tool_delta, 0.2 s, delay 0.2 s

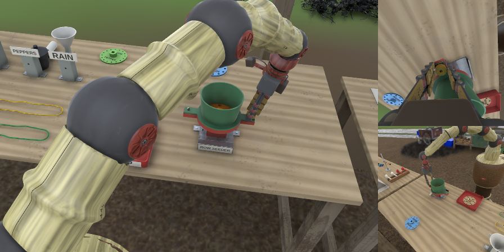R 247 715 791, -18 98 9, -48 0 -87, 35. Camera 829, 4 71 71, 100 -5 0

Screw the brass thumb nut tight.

R499498500480500404491
